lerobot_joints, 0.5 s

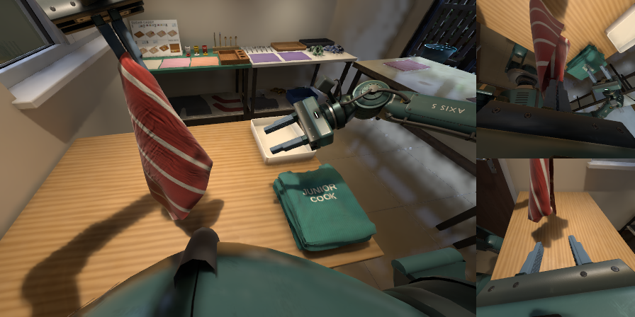R joints 93 74 -96 117 -38 45 -82, 414 -153 1047, 12 87 -47, 97 0 26, 50. L joints 104 28 -65 80 128 -113 -84, 405 86 1219, -33 -33 -89, 44 -88 16, 2. Torso joints 387. Base. Head -10 46. Camera 109 -14 1316, 68 -12 -72, -17 -99 0
{"right_j1.pos": 92.8, "right_j2.pos": 74.1, "right_j3.pos": -96.5, "right_j4.pos": 116.5, "right_j5.pos": -38.2, "right_j6.pos": 44.8, "right_j7.pos": -81.6, "right_grip.pos": 45, "left_j1.pos": 104.3, "left_j2.pos": 27.6, "left_j3.pos": -65.4, "left_j4.pos": 80.3, "left_j5.pos": 127.9, "left_j6.pos": -112.9, "left_j7.pos": -83.9, "left_grip.pos": 2, "t1.pos": 387.0, "forward.pos": 0.0, "left.pos": 0.0, "turn_left.pos": 0.0, "pan.pos": -9.9, "tilt.pos": 46.1}

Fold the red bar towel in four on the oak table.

{"right_j1.pos": 93.0, "right_j2.pos": 74.2, "right_j3.pos": -96.4, "right_j4.pos": 116.6, "right_j5.pos": -38.1, "right_j6.pos": 44.9, "right_j7.pos": -81.3, "right_grip.pos": 45, "left_j1.pos": 117.8, "left_j2.pos": 25.9, "left_j3.pos": -79.4, "left_j4.pos": 81.6, "left_j5.pos": 121.6, "left_j6.pos": -112.1, "left_j7.pos": -91.5, "left_grip.pos": 1, "t1.pos": 385.6, "forward.pos": 0.0, "left.pos": -0.1, "turn_left.pos": 0.0, "pan.pos": -9.9, "tilt.pos": 46.1}
